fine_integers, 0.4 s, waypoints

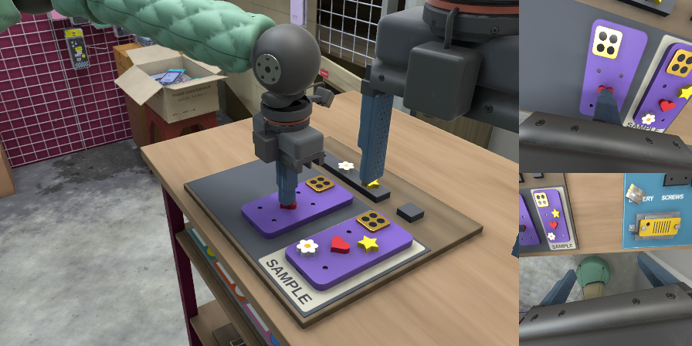R 614 -334 244, 0 0 -100, 0 -100 0, 110. L 731 -50 48, 0 0 -100, -13 -99 0, 0. Camera 352 -451 426, 54 66 -52, 76 -65 -3
61407,-33430,24402,-31412,18,-1,11000,73103,-5031,4806,31311,-2104,82,0

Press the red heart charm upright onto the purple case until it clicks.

61701,-33489,24282,-31403,15,14,11000,73534,-5045,5958,31345,-2179,-81,13
